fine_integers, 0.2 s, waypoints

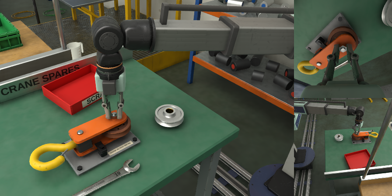R 780 -330 95, 0 0 -100, -80 60 0, 18. Base. Camera 1075 203 581, -49 -64 -59, -79 61 0
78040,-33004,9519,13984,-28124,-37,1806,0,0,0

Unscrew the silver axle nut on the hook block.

78045,-33013,9492,21492,-22895,-33,0,0,-28,0
